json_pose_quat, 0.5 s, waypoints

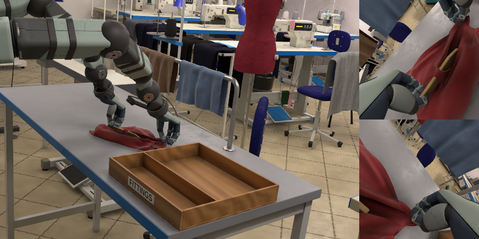R 657 -135 847, 0 0 -100, 100 8 0, 0, tips 13 37 102, 18 47 105, 3 46 104, -11 43 102. L 567 42 849, -14 -3 -99, -97 -18 15, 3, tips 13 -34 103, 18 -50 105, 3 -49 104, -10 -47 102. Base. Camera -175 -1245 1354, 59 75 -30, 80 -60 9
{"right": {"position": [0.657, -0.135, 0.847], "rotation": [0.002, -0.678, -0.735, 0.000], "gripper": 0.000, "thumb": [0.013, 0.037, 0.102], "index": [0.018, 0.047, 0.105], "middle": [0.003, 0.046, 0.104], "ring": [-0.011, 0.043, 0.102]}, "left": {"position": [0.567, 0.042, 0.849], "rotation": [0.059, 0.766, -0.639, -0.045], "gripper": 0.003, "thumb": [0.013, -0.034, 0.103], "index": [0.018, -0.050, 0.105], "middle": [0.003, -0.049, 0.104], "ring": [-0.010, -0.047, 0.102]}, "base": [0.000, 0.000, 0.000]}

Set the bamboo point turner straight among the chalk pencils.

{"right": {"position": [0.655, -0.138, 0.847], "thumb": [0.014, 0.045, 0.099], "index": [0.017, 0.042, 0.103], "middle": [0.003, 0.046, 0.103]}, "left": {"position": [0.564, 0.054, 0.851], "rotation": [0.058, 0.763, -0.643, -0.045], "gripper": 0.000, "thumb": [0.013, -0.046, 0.098], "index": [0.017, -0.041, 0.101], "middle": [0.004, -0.046, 0.103], "ring": [-0.011, -0.046, 0.101]}}
